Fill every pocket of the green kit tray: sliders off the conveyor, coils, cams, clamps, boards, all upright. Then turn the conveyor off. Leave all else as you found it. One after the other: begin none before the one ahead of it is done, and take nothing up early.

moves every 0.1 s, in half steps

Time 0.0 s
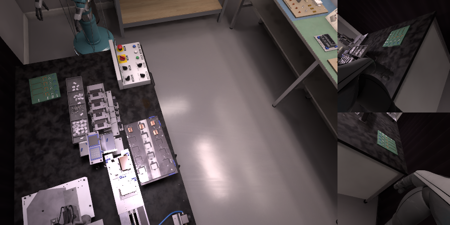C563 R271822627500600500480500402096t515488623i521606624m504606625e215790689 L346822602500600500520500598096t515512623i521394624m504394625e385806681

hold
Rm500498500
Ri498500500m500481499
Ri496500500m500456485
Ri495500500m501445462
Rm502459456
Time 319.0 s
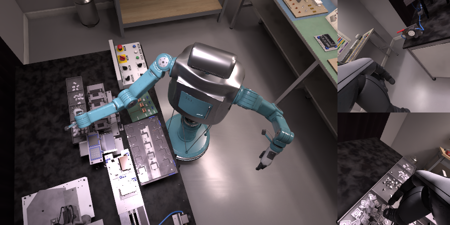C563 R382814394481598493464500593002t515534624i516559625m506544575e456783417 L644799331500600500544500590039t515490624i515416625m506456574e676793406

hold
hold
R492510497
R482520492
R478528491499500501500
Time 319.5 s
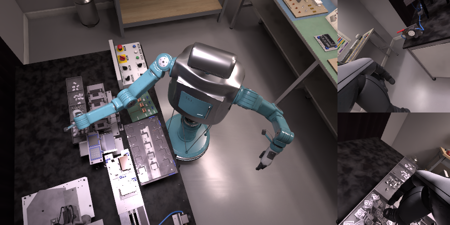C563 R379817393481598493464500593002t515534624i516559625m506544575e456782417 L644799331500600500544500590039t515490624i515416625m506456574e676793406

R480532491
R486532494
R493526496
R499520499
R500516500
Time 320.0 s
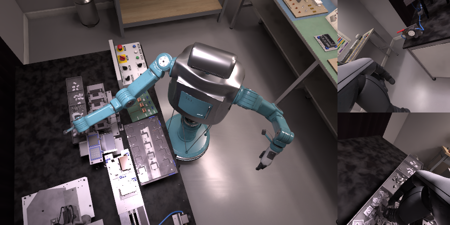C563 R377824392481598492464500593002t515534624i516559625m506544575e455778415 L644799331500600500544500590039t515490624i515416625m506456574e676793406

R500512500
R500508500
hold
hold
hold
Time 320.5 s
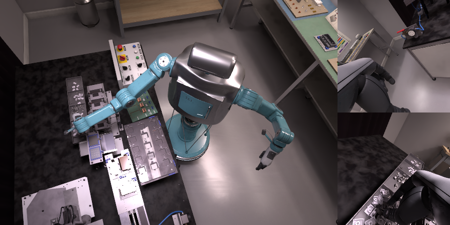C563 R377826392481598492464500593002t515534624i516559625m506544575e455778415 L644799331500600500544500590039t515490624i515416625m506456574e676793406

Rt500504500i500496500
hold
Rt500504500i500495500
Rt500504500i501495500
Rt500504500i501495500
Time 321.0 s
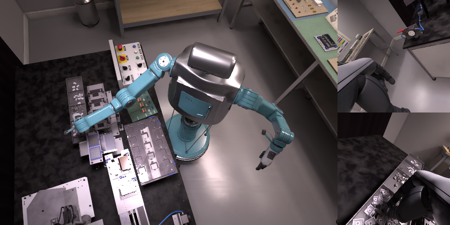C563 R377825392480598492464500593000t515539624i516554626m506544575e455778415 L644799331500600500544500590039t515490624i515416625m506456574e676793406

Rt500505500
Rt500503499i500496499m500500499
Ri500496498m500500497
hold
Rm500500497
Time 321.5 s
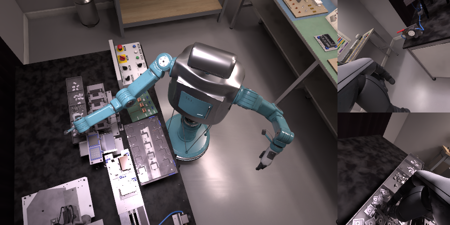C563 R377825392481598492464500593000t515538625i516553626m507544572e455778415 L644799331500600500544500590039t515490624i515416625m506456574e676793406

Rm500500497
hold
hold
R500496500
R500492500
R500486500
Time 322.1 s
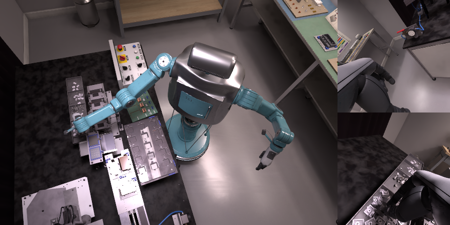C563 R377825392481598492464500593000t515538625i516553625m507544569e455778415 L644799331500600500544500590039t515490624i515416625m506456574e676793406

R500478500
R500468500
R500462500
R498462504500490500500
R498464510500480500500
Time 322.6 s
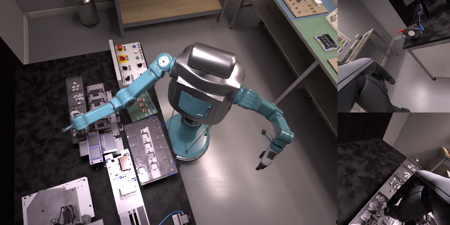C563 R377816392481598491461500592000t515538625i516553625m507544569e454779416 L644799331500600500544500590039t515490624i515416625m506456574e676793406

R502468523500470500500
R503468533500464500500e501552557
R506472541500462500500e498548565
R506476544501462499500
R506480547500462500500
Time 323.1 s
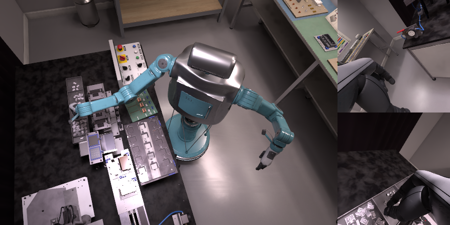C563 R378809399484598486437500578000t515538625i516553625m507544569e455791430 L644799331500600500544500590039t515490624i515416625m506456574e676793406

R504484548500462500500
R506486550500462500500
R507488551500462500500
R507488551500462500500
R507490551501462499500
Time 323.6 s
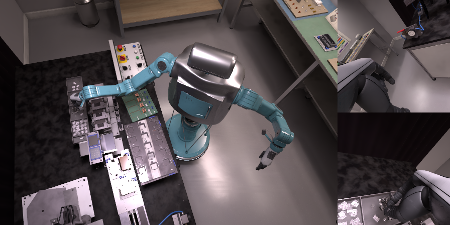C563 R380805414489598481412500547000t515538625i516553625m507544569e456798447 L644799331500600500544500590039t515490624i515416625m506456574e676793406

R510492551501462499500
R513494551499462499500
R513492551499462499500
R514494553500460500500
R514496553500460500500
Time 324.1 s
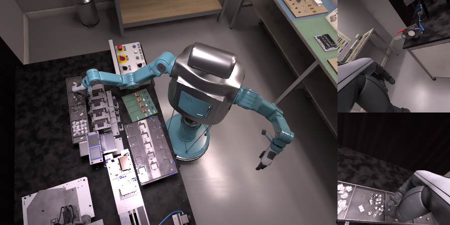C563 R383803427497598479401500513000t515538625i516553625m507544569e459801463 L644799331500600500544500590039t515490624i515416625m506456574e676793406

R517496553500462500500
R520498553499462499500
R522500553500462497500
R525500553501462499500
R528500550500462500500
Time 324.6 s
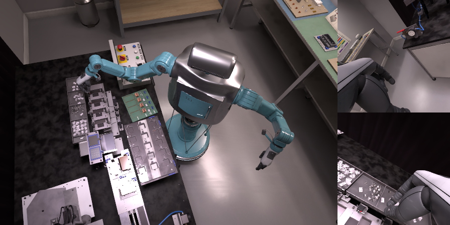C563 R389802442505598479403500477000t515538625i516553625m507544569e462802474 L644799331500600500544501590039t515490624i515416625m506456574e676793406

R532502549500462500500
R535504549501462499500
R538506549501462499500e518490554
R542506548499460499500e525484570
R548508545499460499500e530482573
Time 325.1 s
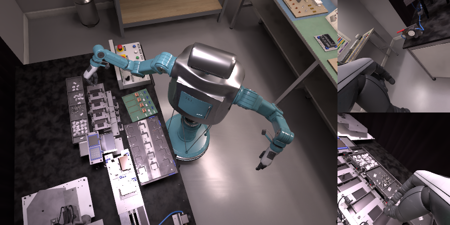C563 R398803454511598482415500447000t515538625i516553625m507544569e468800487 L644800331500600500544500590039t515490624i515416625m506456574e676793406

R552508541500462500500e535480569
R555512539501462499500e539478565
R561514536500462497500e543476561
R565518532499462499500e548476560
R568520529499462499500e551478554
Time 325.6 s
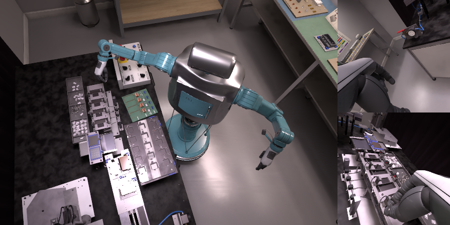C563 R415806465517598488442500419000t515538625i516553625m507544569e479795504 L644799331500600500544501590039t515490624i515416625m506456574e676793406

R574522524500462497500e551484543
R577524521501462499500e553484538
R582528517500460500500e558480539
R585534511499460499500e560480534
R589540507500462497500
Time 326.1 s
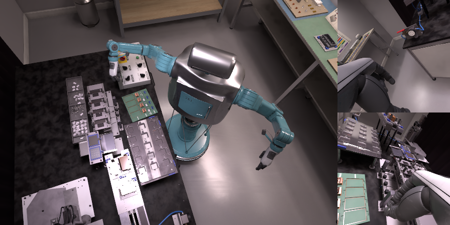C563 R436814471520598495475500403000t515538625i516553625m507544569e494790515 L644799331500600500544501590039t515490624i515416625m506456574e676793406

R592544504500462497500
R592550501499462499500
R592558499499462499500
R586570496500462500500
R575578495501464499500e547498500
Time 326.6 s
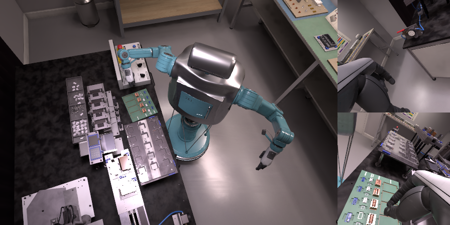C563 R459826471521598501506500400000t515538625i516553625m507544569e511792515 L644799331500600500544500590039t515490624i515416625m506456574e676793406

R557584496501466499500e525490506
R541584497500470500500e511498500
R523570498499480499500
R510550499500488500500
R503526500500494500500
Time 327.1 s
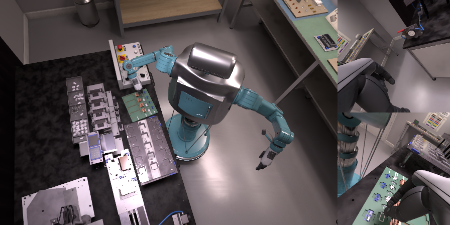C563 R471848471520598507532500405000t515538625i516553625m507544569e514793514 L644799331500600500544500590039t515490624i515416625m506456574e676793406

R500508500500498500500
hold
hold
hold
R499504499506500497500
R497510497513500493500
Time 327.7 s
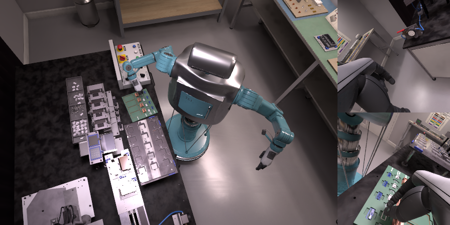C563 R471850471521597510533502406000t515538625i516553625m507544569e513793514 L644799331500600500544500590039t515490624i515416625m506456574e676793406

R494512497517498489500
R497514497519498488500
R497514497516500491500
R497514497512502492500
R500514500
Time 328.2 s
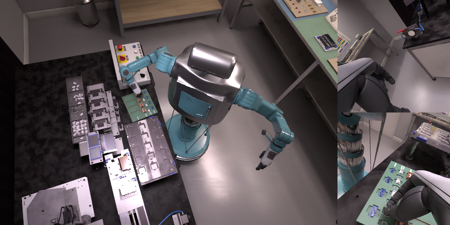C563 R470853471529593522534512407000t515538625i516553625m507544569e506794513 L644799331500600500544500590039t515490624i515416625m506456574e676793406

R500512500
R500510500
R500508500
R499504499
R499500496
